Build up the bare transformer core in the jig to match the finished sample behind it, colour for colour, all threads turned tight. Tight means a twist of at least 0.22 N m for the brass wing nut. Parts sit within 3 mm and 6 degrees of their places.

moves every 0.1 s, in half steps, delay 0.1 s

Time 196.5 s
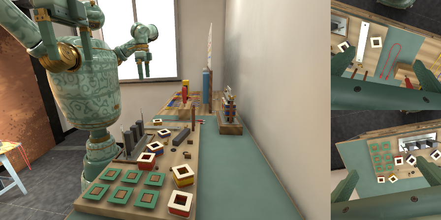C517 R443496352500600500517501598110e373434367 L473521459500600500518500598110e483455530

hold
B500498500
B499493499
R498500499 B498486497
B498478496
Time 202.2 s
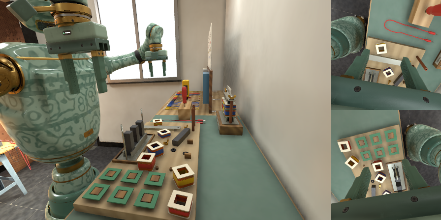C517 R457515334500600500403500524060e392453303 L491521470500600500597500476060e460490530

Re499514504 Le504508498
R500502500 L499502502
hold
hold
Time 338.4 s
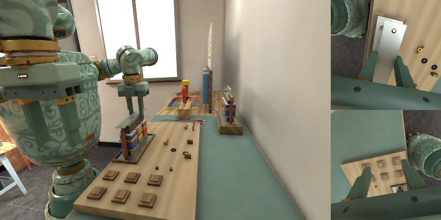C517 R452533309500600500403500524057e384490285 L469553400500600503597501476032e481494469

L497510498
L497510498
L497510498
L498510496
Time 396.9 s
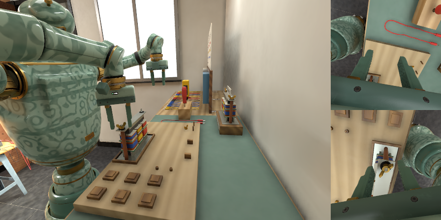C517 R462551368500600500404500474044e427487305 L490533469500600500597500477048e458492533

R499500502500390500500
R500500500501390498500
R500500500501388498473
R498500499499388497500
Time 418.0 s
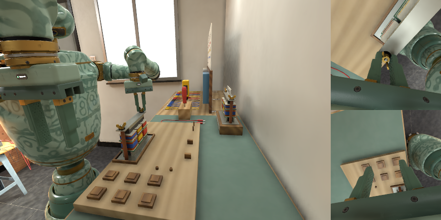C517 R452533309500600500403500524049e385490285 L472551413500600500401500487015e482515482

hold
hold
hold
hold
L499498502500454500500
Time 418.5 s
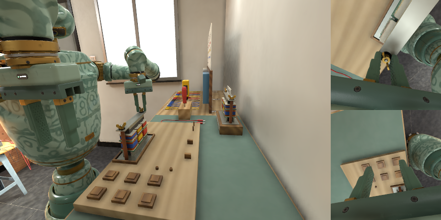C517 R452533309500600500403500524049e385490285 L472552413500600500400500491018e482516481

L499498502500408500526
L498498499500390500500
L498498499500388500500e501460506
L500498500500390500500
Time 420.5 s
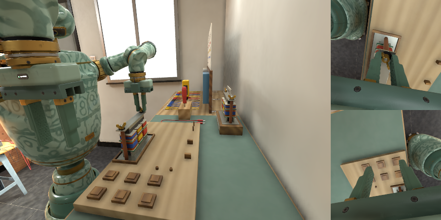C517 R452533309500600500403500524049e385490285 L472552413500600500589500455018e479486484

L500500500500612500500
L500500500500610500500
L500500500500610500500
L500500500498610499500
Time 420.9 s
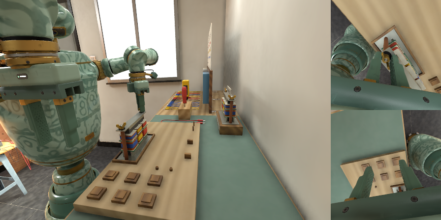C517 R452533309500600500403500524049e385490285 L472551413499600500537500407017e481493484

L498500499498610499500e506548499
L497500501501612498500
L497500501501612498500
L497500501500610500500
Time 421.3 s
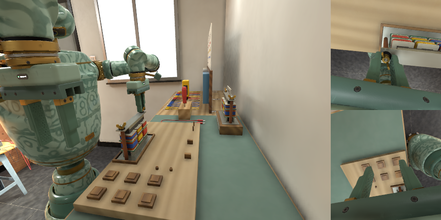C517 R452533309500600500403500524049e385490285 L472551413500600500446500416017e482505484

L499500502500610500500e500550493
L500500500500612500500
L500500500500596500500
L500500500500516500500
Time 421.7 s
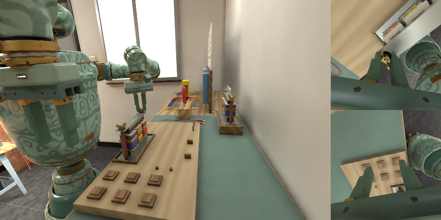C517 R452533309500600500403500524049e385490285 L472551413500600500404500473017e482513482

L499500502500434500526
L499500502500396500500e502464508
L497500501500388500500
L500500500500388500500
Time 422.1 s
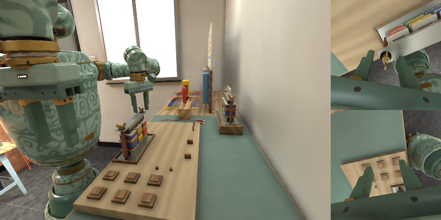C517 R452533309500600500403500524049e385490285 L471552413500600501434500425043e482507483

L500498500500388500500
L500498500498390499500
L499498502498390499500e496460507
L497498501499390502500
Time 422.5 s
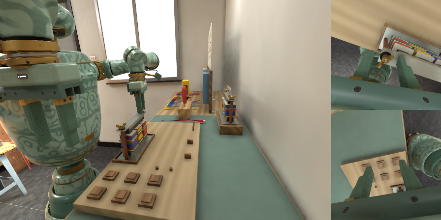C517 R452533309500600500403500524049e385490285 L472552413500600500501500400043e482499484

L498498499499390502500
L500498500500390500500
L499498502500390500500
L499498502500390500500
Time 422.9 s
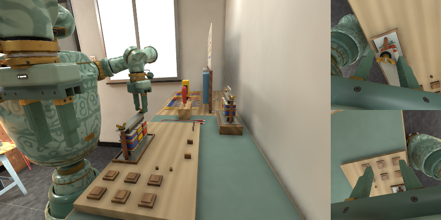C517 R452533309500600500403500524049e385490285 L472552413500600500575500434043e480490484

L498498499499388502474
L498498499499388502500
L499498502500406500500
L499498502500484500500
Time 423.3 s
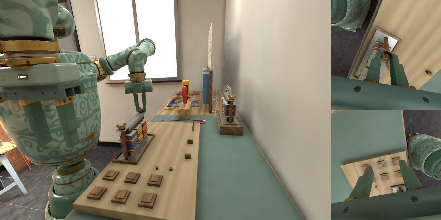C517 R452533309500600500403500524049e385490285 L472552413500600500599500510017e477480483

L497500501500566500500
L500500500500604500500
L500500500500612500500
L500500500500612500497
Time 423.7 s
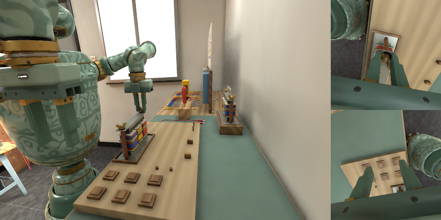C517 R452533309500600500403500524049e385490285 L472552413500600500590500456018e479486484

L499500502500612500509
L499500502501612498500e510550499
L500500500501610498500
L498500499500610500500
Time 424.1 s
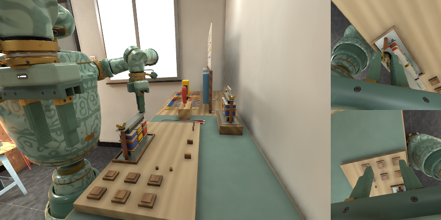C517 R452533309500600500403500524049e385490285 L472552413500600500527500404017e481496484

L498500499500612500500
L498500499500612500500
L499500502500610500500
L499500502498610499500
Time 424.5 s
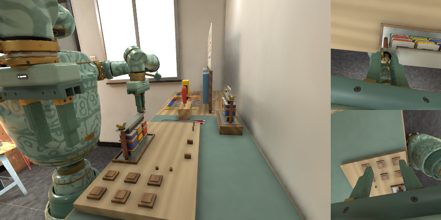C517 R452533309500600500403500524049e385490285 L472552413499600500455500411017e482503484

L499500502498612499500e500550493
L499500502500612500500
L500500500500594500500
L500500500500516500500
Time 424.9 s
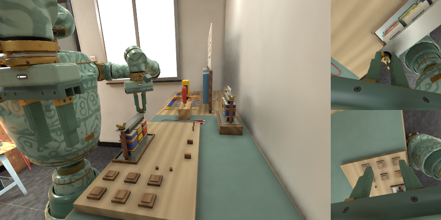C517 R452533309500600500403500524049e385490285 L472552413499600500404499472017e482513482

L500500500500434500527
L499500502500396500500e501462510
L499498502500390500500
L498498499500388500500
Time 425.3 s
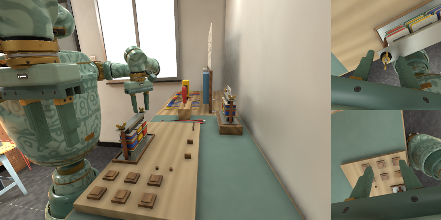C517 R452533309500600500403500524049e385490285 L472552413500600500426500433044e482509483

L498498499500388500500
L500498500500388500500e498462503
L499498502499390502500
L499500502499390502500
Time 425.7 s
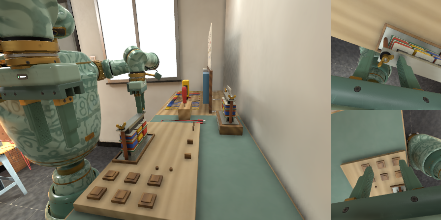C517 R452533309500600500403500524049e385490285 L472552413500600500511500401044e482498484

L499498502500390500500
L498498499500388500500
L498498499500390500500
L499500502500390500500
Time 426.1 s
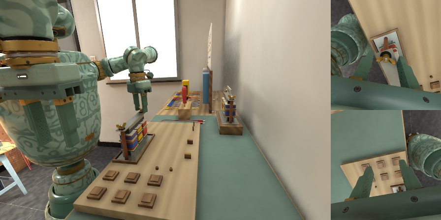C517 R452533309500600500403500524049e385490285 L472552413500600500575500434044e480490484

L499498502500390500473
L500498500499390502500
L500498500499398502500
L499498502500436500500
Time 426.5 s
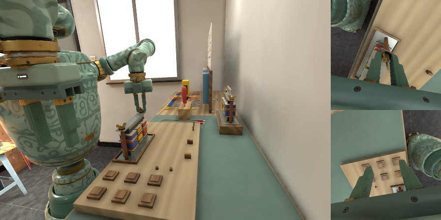C517 R452533309500600500403500524049e385490285 L472552413500600500599500511017e477480483

L497498501500478500500
hold
hold
L500500500500500500500
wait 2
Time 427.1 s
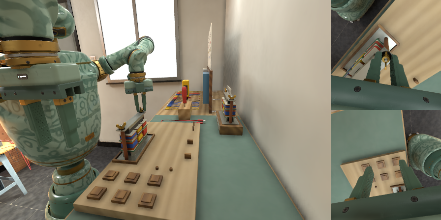C517 R452533309500600500403500524049e385490285 L472552413500600500596500529017e476477483

L499500502500548500500
L499498502500594500500
L500498500500610500500
L500500500500610500500
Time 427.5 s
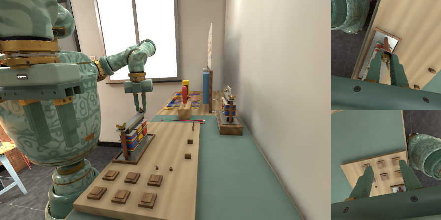C517 R452533309500600500403500524049e385490285 L472551413500600500599500485017e478481484

L500500500500610500497
L500500500500610500496
L500500500498610499500
L500500500498612499503
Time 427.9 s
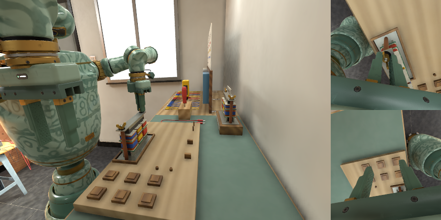C517 R452533309500600500403500524049e385490285 L472551413499600500555501417014e480491484

L500500500501612498500
L497500501501610498500
L498500499500610500500e505550496
L497500501500612500500
